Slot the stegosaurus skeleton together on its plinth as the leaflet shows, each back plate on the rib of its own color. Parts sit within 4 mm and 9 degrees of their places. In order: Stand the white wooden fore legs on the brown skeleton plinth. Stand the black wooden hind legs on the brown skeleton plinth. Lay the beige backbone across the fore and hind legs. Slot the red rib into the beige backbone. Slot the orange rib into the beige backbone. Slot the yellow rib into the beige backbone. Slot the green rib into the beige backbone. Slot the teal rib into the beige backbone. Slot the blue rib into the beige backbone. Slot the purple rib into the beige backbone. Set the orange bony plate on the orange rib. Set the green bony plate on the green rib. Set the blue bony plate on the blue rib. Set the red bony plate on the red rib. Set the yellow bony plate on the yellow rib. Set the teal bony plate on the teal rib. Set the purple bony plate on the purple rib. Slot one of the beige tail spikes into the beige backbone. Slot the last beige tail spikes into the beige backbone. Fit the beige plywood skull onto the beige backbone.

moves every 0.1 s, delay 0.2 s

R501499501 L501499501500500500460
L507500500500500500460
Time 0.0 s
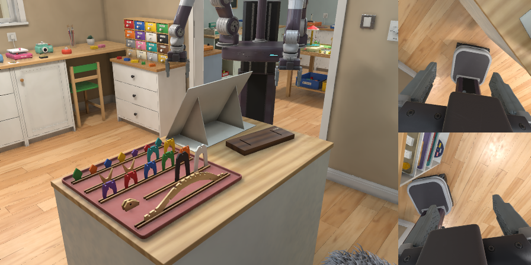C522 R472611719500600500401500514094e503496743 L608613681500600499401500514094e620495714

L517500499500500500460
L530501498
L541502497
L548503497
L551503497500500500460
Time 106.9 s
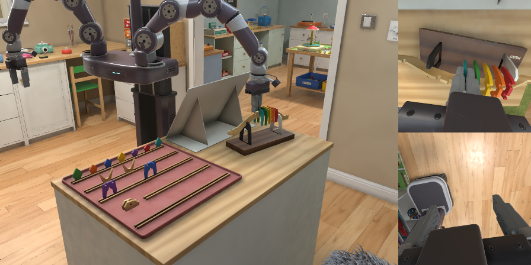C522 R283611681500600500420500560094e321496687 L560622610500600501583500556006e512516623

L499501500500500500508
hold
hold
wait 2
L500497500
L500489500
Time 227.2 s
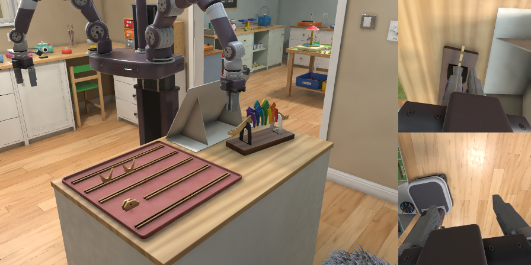C522 R289611684500600500414500551094e326496694 L529613585501600501440500580014e499503620

L456511470499497501500
L455510471499497501500
L455510472499497501500
L455511474499497500500
L454511475
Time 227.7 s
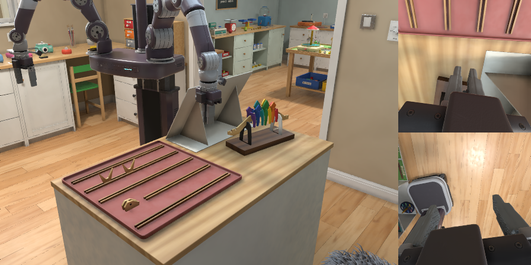C522 R289611684500600500414500551094e326496694 L505619569501600501437500577014e486507608

L452510476499498501500
L452510477499497501500
L452511479500497501500
L451511481500497501500
L450510481499498501500
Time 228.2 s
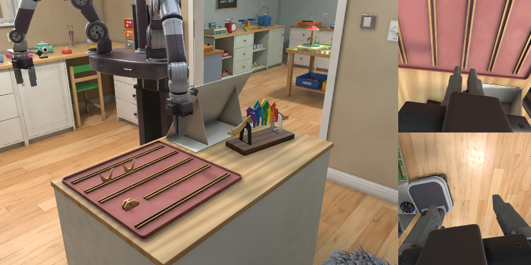C522 R289611684500600500414500551094e326496694 L478625555502600501433500574014e471512598

L450510482499498501500
L451511483499497501500
L451511483499497501500
L455512485
L460514486499499501500
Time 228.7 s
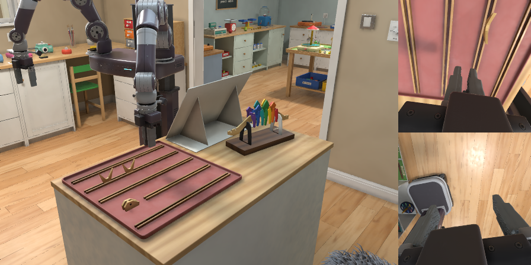C522 R289611684500600500414500551094e327496694 L451631545501600501429500571014e455521591

L470515490
L483515494
L493511498
L498504499
L500501500
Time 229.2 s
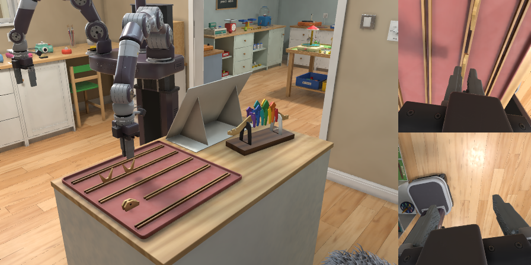C522 R289611684500600500414500551094e327496694 L434639540501600501428500570014e444532587

hold
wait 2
L501499501
L502499501
hold
hold
